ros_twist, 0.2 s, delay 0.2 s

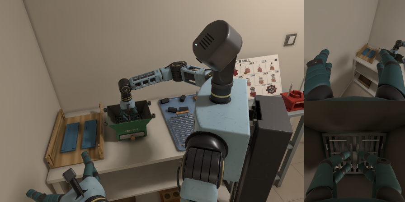R 555 -300 126, 4 -8 -100, -87 -50 0, 17, tips 19 -17 131, 19 17 131, -19 17 131, -19 -17 131. L 368 394 490, 88 -43 -21, -43 -90 7, 112, tips 19 66 131, 19 -66 131, -19 -66 131, -19 66 131. Base. Camera 52 622 897, 30 -79 -54, -95 -32 -6

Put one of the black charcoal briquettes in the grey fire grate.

right_twist: {linear: {x: -0.018, y: -0.031, z: 0.169}, angular: {x: -0.01, y: -0.10, z: -0.27}}
right_gripper: {position: 0.026}
right_thumb: {thumb_x: 0.000, thumb_y: -0.031, thumb_z: 0.001}
right_index: {index_x: 0.000, index_y: 0.031, index_z: 0.000}
right_middle: {middle_x: 0.000, middle_y: 0.030, middle_z: -0.001}
right_ring: {ring_x: 0.000, ring_y: -0.029, ring_z: 0.000}
left_twist: {linear: {x: 0.000, y: 0.000, z: 0.000}, angular: {x: 0.00, y: 0.00, z: 0.00}}
left_gripper: {position: 0.112}
left_thumb: {thumb_x: 0.000, thumb_y: 0.000, thumb_z: 0.000}
left_index: {index_x: 0.000, index_y: 0.000, index_z: 0.000}
left_middle: {middle_x: 0.000, middle_y: 0.000, middle_z: 0.000}
left_ring: {ring_x: 0.000, ring_y: 0.000, ring_z: 0.000}
cmd_vel: {linear: {x: 0.000, y: 0.000}, angular: {z: 0.00}}
